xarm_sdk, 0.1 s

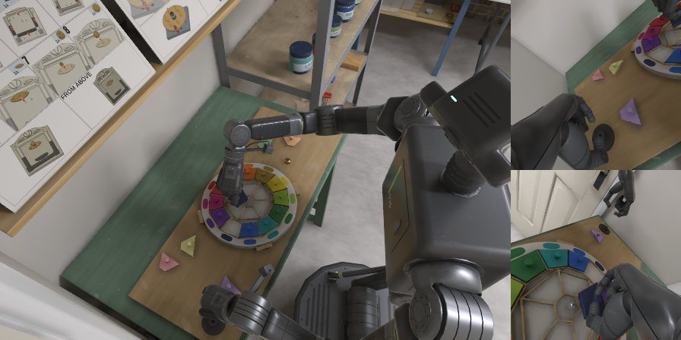R 475 -154 77, 0 -1 -100, 11 99 -1, 2, tips 18 34 106, 18 57 108, 7 45 63, -10 42 56, -22 42 51. L 442 189 106, 0 1 -100, -94 34 0, 14, tips 17 -27 106, 17 -68 108, 6 -44 74, -10 -40 66, -21 -39 59. Base. Camera 268 398 1051, 14 -56 -82, -98 -16 -6
right.set_servo_cartesian([474.7, -154.3, 76.9, -179.6, 0.0, 173.7])
right.set_gripper_position(20)
right.move_thumb(17.6, 33.8, 106.1)
right.move_index(18.4, 57.3, 107.7)
right.move_middle(6.6, 44.7, 63.0)
right.move_ring(-9.9, 42.4, 55.8)
right.move_little(-22.0, 41.6, 50.6)
left.set_servo_cartesian([442.1, 188.5, 106.1, 179.9, 0.4, -110.1])
left.set_gripper_position(125)
left.move_thumb(17.4, -26.6, 106.4)
left.move_index(17.1, -67.8, 107.8)
left.move_middle(6.0, -43.6, 74.1)
left.move_ring(-9.6, -40.5, 66.3)
left.move_little(-21.2, -38.9, 59.3)
base.move(0.0, 0.0, 0.0)

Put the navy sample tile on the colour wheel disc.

right.set_servo_cartesian([480.2, -103.5, 75.2, -179.9, -0.3, 194.5])
right.set_gripper_position(0)
right.move_thumb(17.8, 38.3, 103.3)
right.move_index(19.4, 50.6, 104.4)
right.move_middle(6.6, 44.2, 63.6)
right.move_ring(-10.0, 42.2, 56.2)
right.move_little(-21.4, 41.2, 51.4)
left.set_servo_cartesian([442.3, 188.8, 105.9, 180.0, 0.3, -110.1])
left.set_gripper_position(129)
left.move_thumb(17.3, -26.6, 106.5)
left.move_index(16.8, -68.3, 107.0)
left.move_middle(5.7, -44.0, 73.9)
left.move_ring(-9.7, -40.5, 65.9)
left.move_little(-21.0, -38.8, 59.3)
base.move(-0.1, -0.1, 0.0)
